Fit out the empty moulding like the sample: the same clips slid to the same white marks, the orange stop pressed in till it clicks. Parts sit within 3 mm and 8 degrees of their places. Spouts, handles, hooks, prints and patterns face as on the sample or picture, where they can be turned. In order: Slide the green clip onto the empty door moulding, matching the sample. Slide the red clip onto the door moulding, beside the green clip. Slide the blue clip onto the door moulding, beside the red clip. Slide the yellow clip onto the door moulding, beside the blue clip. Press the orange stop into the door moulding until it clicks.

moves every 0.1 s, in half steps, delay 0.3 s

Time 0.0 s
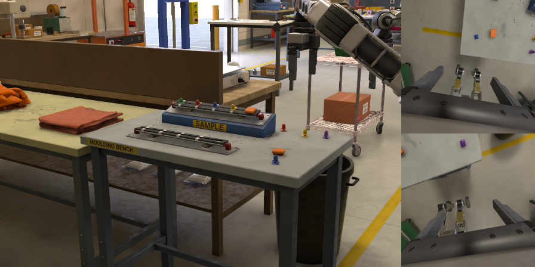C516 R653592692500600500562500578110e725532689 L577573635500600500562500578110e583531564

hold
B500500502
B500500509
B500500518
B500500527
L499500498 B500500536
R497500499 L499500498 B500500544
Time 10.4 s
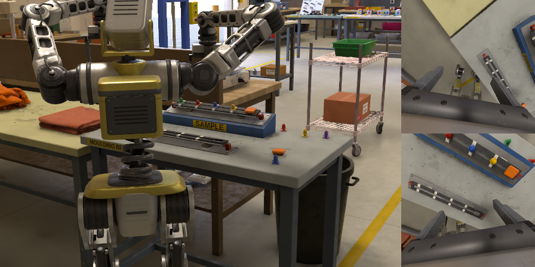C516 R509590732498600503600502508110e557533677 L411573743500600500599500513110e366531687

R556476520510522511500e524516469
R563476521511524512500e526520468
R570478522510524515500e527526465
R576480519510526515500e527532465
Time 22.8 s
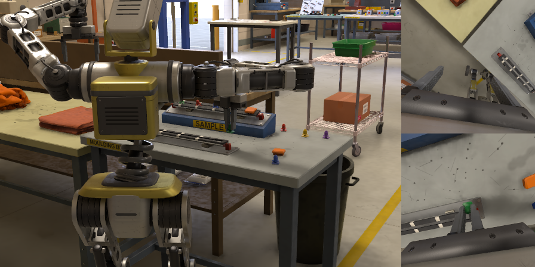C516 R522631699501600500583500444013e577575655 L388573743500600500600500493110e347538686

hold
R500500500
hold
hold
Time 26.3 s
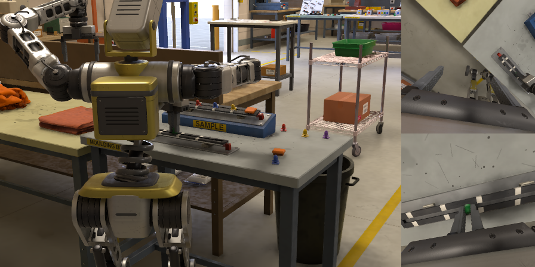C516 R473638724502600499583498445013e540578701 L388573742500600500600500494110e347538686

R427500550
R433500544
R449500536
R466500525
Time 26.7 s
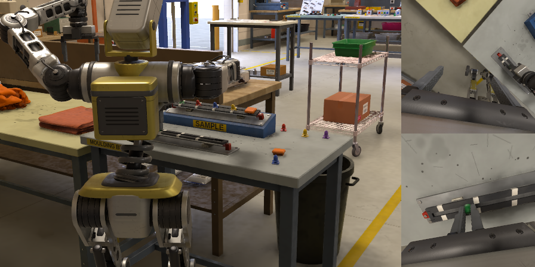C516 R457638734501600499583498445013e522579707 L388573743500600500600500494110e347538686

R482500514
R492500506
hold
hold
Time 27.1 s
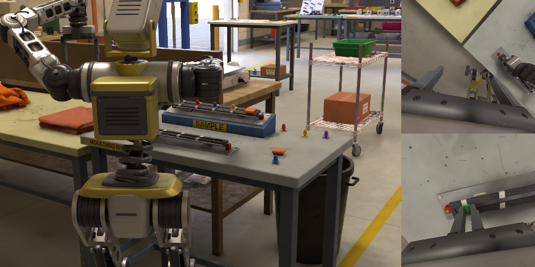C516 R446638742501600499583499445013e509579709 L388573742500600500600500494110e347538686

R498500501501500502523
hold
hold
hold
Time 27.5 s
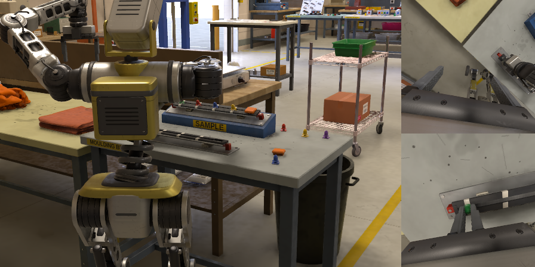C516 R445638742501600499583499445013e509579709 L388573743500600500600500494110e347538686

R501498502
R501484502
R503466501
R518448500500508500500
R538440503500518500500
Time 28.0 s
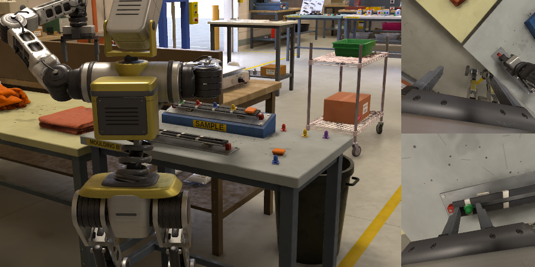C516 R445638742500600500583500445036e509579709 L388573743500600500600500494110e347538686

R569450507500522500500
R592468508500522500500
R604480509500522500500
R604484509500522500500
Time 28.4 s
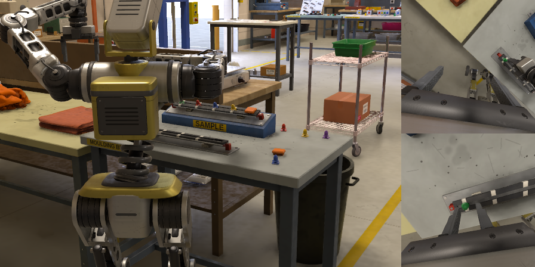C516 R454626743500600500577500436036e517573709 L388573743500600500600500494110e347538686

R604486509500522500500
R607486509499524498500
R607486509499522498500
R605486510500522500500
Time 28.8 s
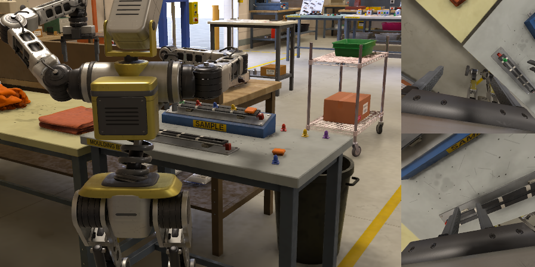C516 R473622745500600500567501426036e531572705 L388573743500600500600500494110e347538686

R607486509500522500500
R606486508499522498500
R606486508499522498500
R605486510500522500500
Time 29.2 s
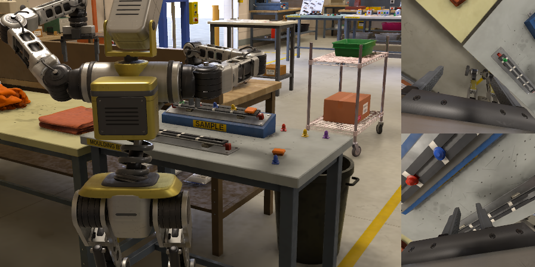C516 R497619747500600500553501415036e546571697 L388573743500600500600500494110e347538686

R605486510500522500500
R605486510500522500500
R605486510500522500500
R606486508499522498500
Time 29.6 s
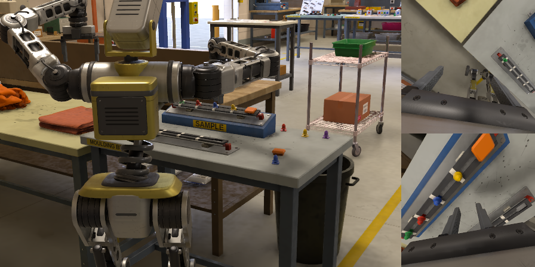C516 R520616749500600500538500408036e557571689 L388573743500600500600500494110e347538686

R606486508501522497500
R605486510502522499500
R605488510500522500500
R604492509500524500500
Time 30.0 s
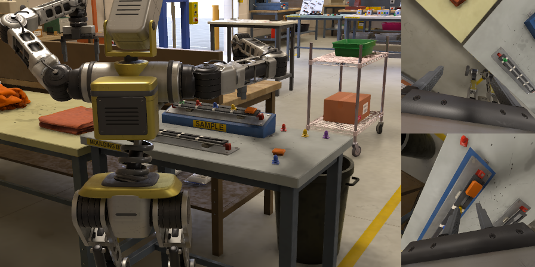C516 R543613751500600500522500402036e562570683 L388573743500600500600500494110e347538686

R604506509499526498500
R599524509499528498500
R579556508501530497500
R557580506501530497500
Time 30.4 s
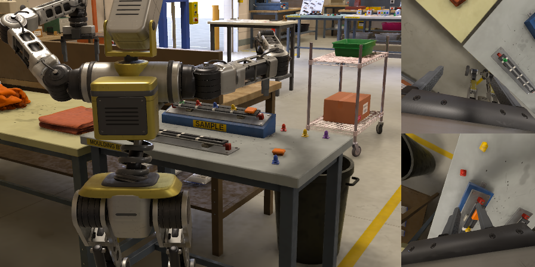C516 R569611753499600500502500400036e562569683 L388573743500600500600500494110e347538686

R534592505500526500500
R514590504502522499500
R501570502502516499500
R500546500500510500500
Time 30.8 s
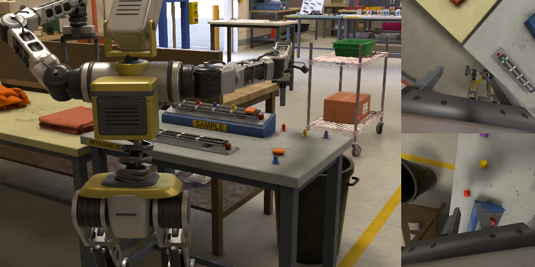C516 R582626754499600499480499402036e559575686 L388573743500600500600500494110e347538686

R500522500
hold
R500500500
hold
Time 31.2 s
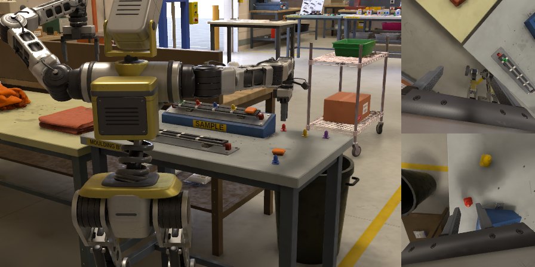C516 R583638755500600500472500404036e559580687 L388573743500600500600500494110e347538686

R500502500
R500514500
R499526498
R497530499500498500500
R500528500
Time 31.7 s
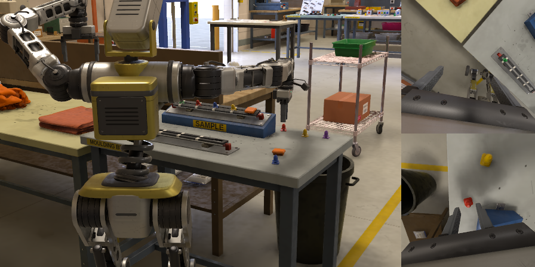C516 R583639755500600500472500404036e559580687 L388573743500600500600500494110e347538686

R500520500
R500512500
hold
hold
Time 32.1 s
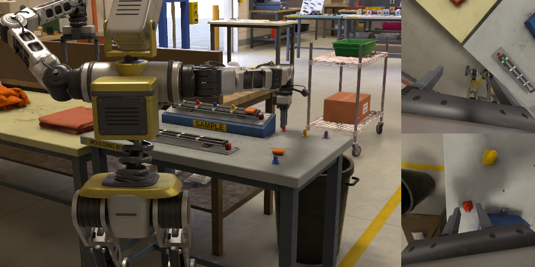C516 R583645754500600500473500404036e558583687 L388573743500600500600500494110e347538686

R500500500500500500464
hold
hold
hold
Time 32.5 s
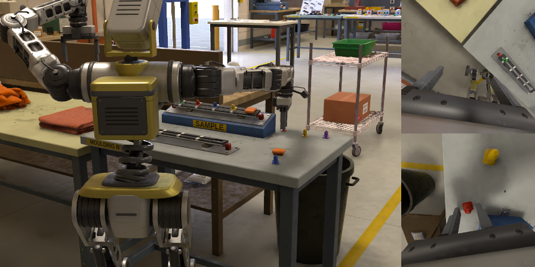C516 R583645754500600500473500404036e558583687 L388573743500600500600500494110e347538686

R500498500
R500484500
R500466500500496500500
R500440500500486500500
R499420498500476500500
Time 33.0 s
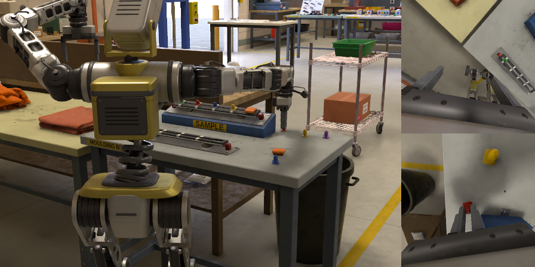C516 R583644754500600500473500404013e559582687 L388573743500600500600500494110e347538686

R494414489500470500500
R487424475500468500500
R479452452500468500500e547476439
R469482433500468500500
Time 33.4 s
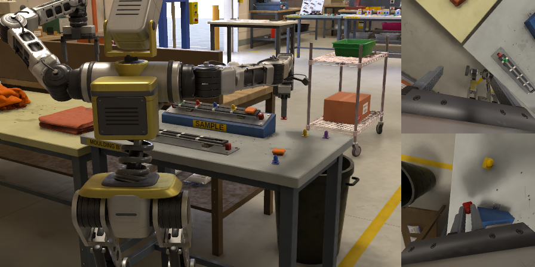C516 R582628754500600500489500401013e561576684 L388573743500600500600500494110e347538686

R461504417498470501500
R457512410498470501500
R454516404498470501500
R452516405499468503500
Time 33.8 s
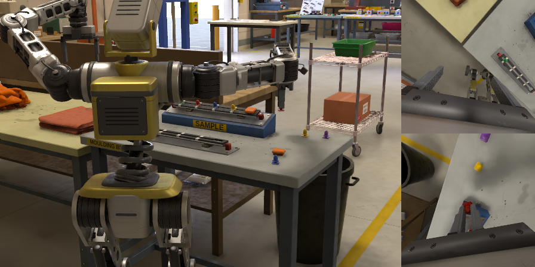C516 R577622743501600501510501401013e570573673 L388573743500600500600500494110e347538686

R443516413499468503500
R430516424498468501500
R419514436498468501500
R408514449498468501500
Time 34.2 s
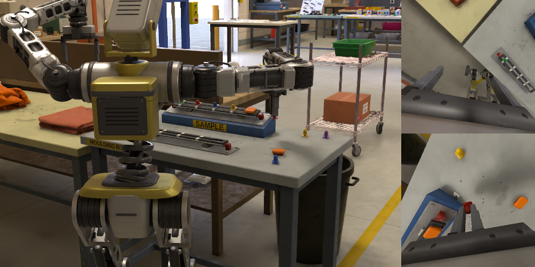C516 R567625722501600501533501406013e578575653 L388573743500600500600500494110e348538686

R403514458498468501500
R403512461499468503500
R401512462499468503500
R401512462498468501500
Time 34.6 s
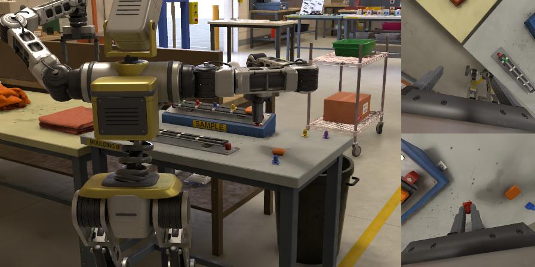C516 R546628708501600500558500418013e579576644 L388573743500600500600500494110e348538686

R406512464500470500500e493500542
R416514465501472502500e490496546
R437518474499476503500
R462520484498484501500
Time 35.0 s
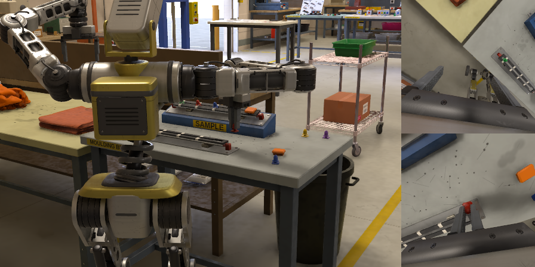C516 R528630701501600500574500432013e579576649 L388573743500600500600500493110e348538686

R483514493500492500500
R495504498
hold
R500500500
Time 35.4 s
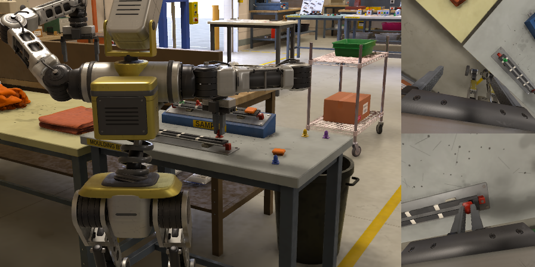C516 R516634696500600500583500444013e577576657 L388573743500600500600500494110e347538686

hold
R500506500
R500512500
R500516500498498501500
R501516502
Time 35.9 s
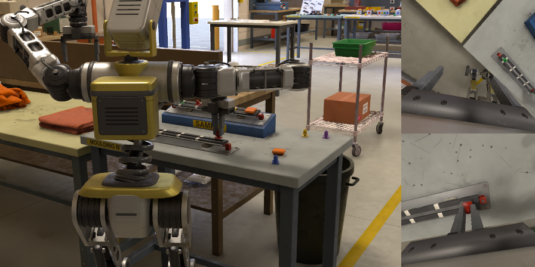C516 R516634696500600500583500445013e577577657 L388573743500600500600500494110e347538686

R501512502500500500500
R498508501
R495506503
R490502507
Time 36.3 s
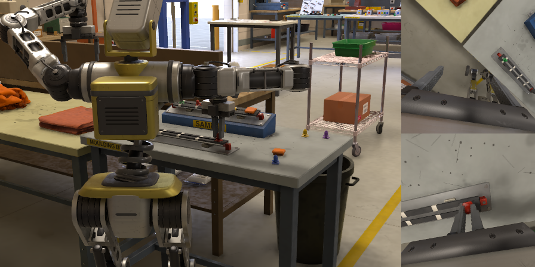C516 R516637696500600499584500445013e577578657 L388573743500600500600500494110e347538686

R485502510
R480502513
R474502518
R464500526
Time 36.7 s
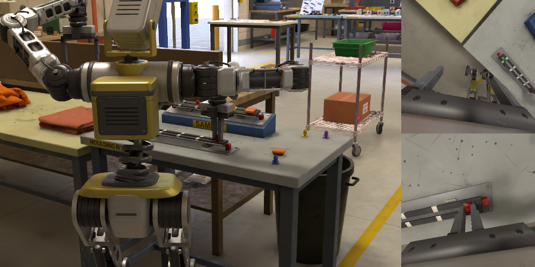C516 R515638696500600500584500445013e576578659 L388573743500600500600500494110e347538686

R447500537
R430502548
R420500554
R416500555e437498583
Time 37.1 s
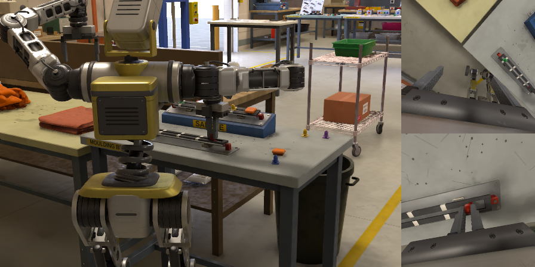C516 R508638701501600499584499445013e571579671 L388573742500600500600500494110e347538686

R414500556
R415500558
R415500558
R416500555
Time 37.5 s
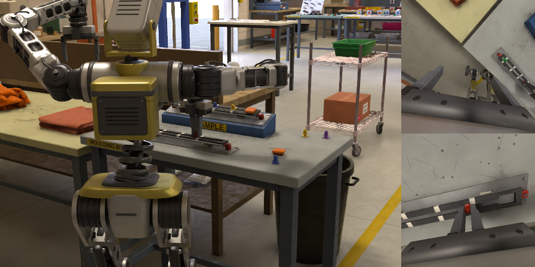C516 R494638710501600499584499445013e561579685 L388573743500600500600500494110e348538686

R420500554
R425500551
R440500541
R457500530
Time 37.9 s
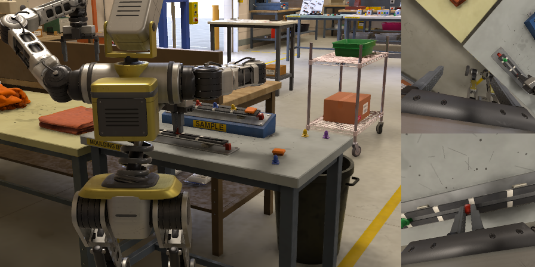C516 R475638723501600499584498445013e540580701 L388573743500600500600500494110e348538686

R474500516
hold
hold
hold
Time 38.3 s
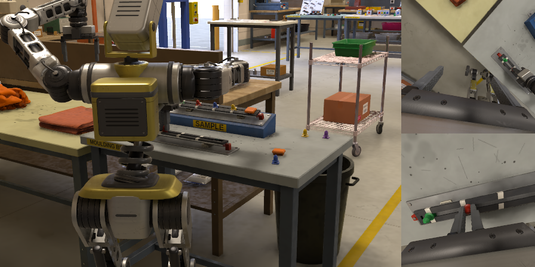C516 R464638730501600499584499445013e531580705 L388573743500600500600500494110e348538686

R496500502501500502523
hold
hold
hold
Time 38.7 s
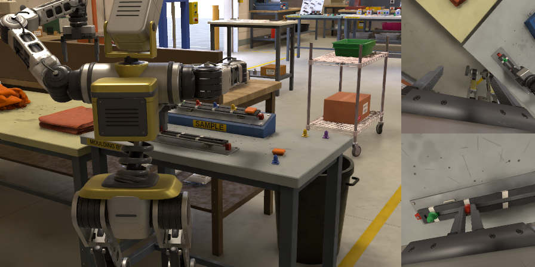C516 R463638730501600500584499445015e530580705 L388573743500600500600500494110e348538686

R502494499
R502478499
R511466494
R535464484
R562470472500498500500
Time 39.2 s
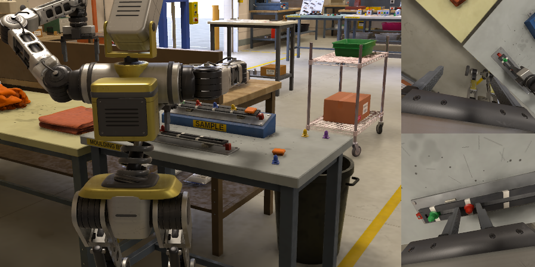C516 R463638730500600500584500445036e531580705 L388573743500600500600500494110e348538686

R583484461
R596496454500498500500
R599502452
R597504453497498499500
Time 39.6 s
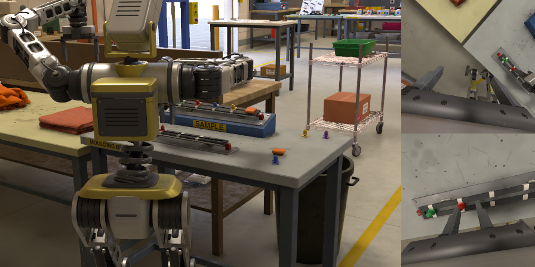C516 R470631727500600500584500446036e538577702 L388573743500600500600500494110e348538686

R597504453
R599504452499498498500e575492411
R599504452
R597504453500498500500
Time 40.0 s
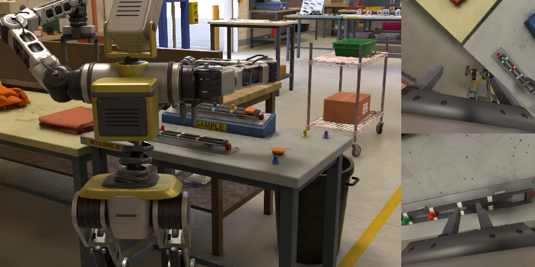C516 R494631716500600500585500447036e562577684 L388573743500600500600500494110e348538686

R597504453
R597502453499498498500
R597504453499498498500
R595504448
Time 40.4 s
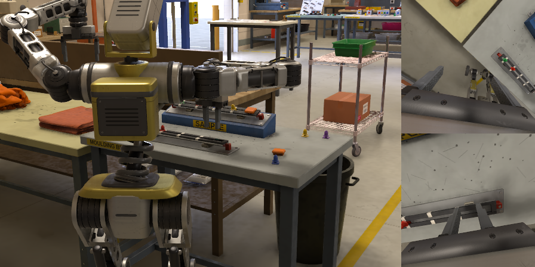C516 R513631707500600501585501448036e573577666 L388573743500600500600500494110e348538686

R591504441500498500500
R584504433
R575506424497498499500
R566506415497498499500
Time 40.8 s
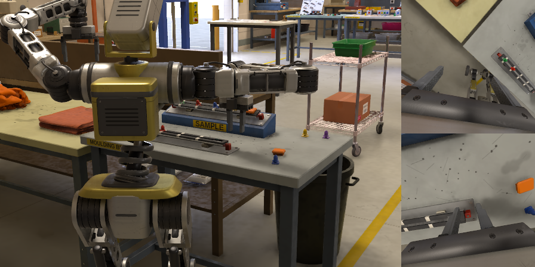C516 R534632696500600500586500449036e580576640 L388573743500600500600500494110e348538686

R555508408499498498500
R544508404500498500500e446494377
R538510405500498500500e436496387
R530514419500498500500e438490408
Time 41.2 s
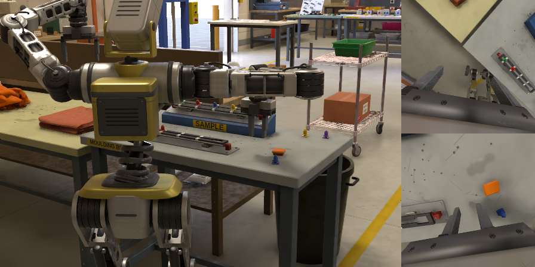C516 R552633678499600500587500451036e574573606 L388573743500600500600500494110e348538686

R520518444e457490444
R514514470e476498472
R507508487
hold
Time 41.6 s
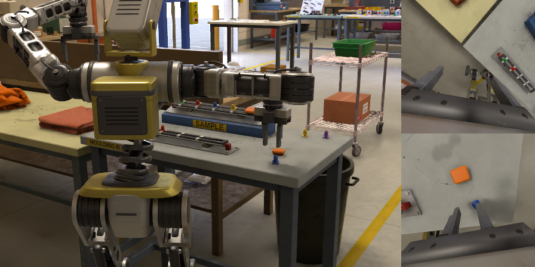C516 R560636659499600501588501452036e562572586 L388573742500600500600500493110e347538686

R500500500
hold
R500502500500494500500
R500506500500480500500
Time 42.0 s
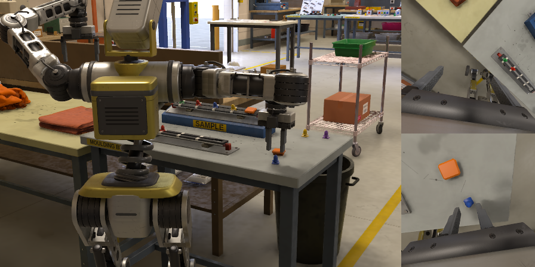C516 R561638656500600500588501452036e560572585 L388573743500600500600500494110e347538686

R501510497500470500500
R501514497500466500500
R501520497500470500500
R500528500500482500500e505506504
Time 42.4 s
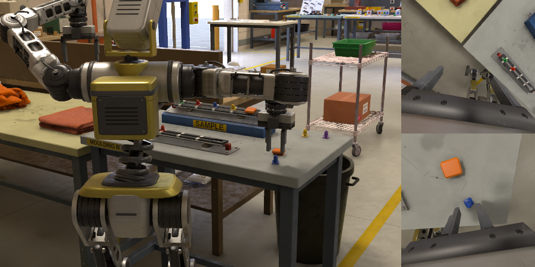C516 R561639656500600500593500464036e561571585 L388573743500600500600500494110e347538686

R500528500
R501518502500498500500
R500508500
hold
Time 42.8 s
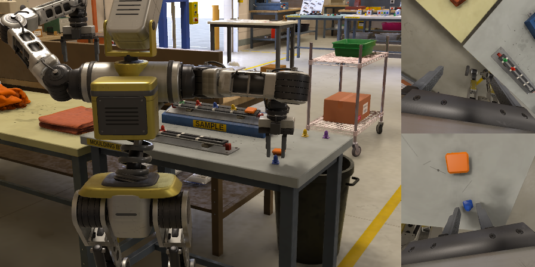C516 R561644656500600500597500478036e561572586 L388573743500600500600500494110e347538686

hold
R500500500500500500464
hold
hold
hold
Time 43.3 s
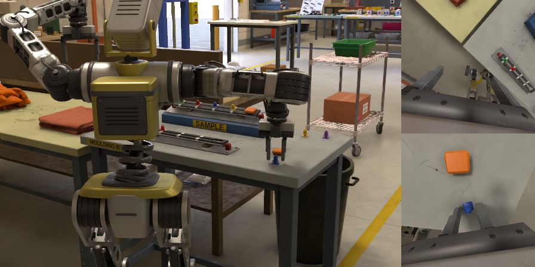C516 R561645656500600500598500478036e562572586 L388573743500600500600500494110e347538686

hold
R500488500
R499472503500502500500
R491468525500506500500
R482472557499510498500
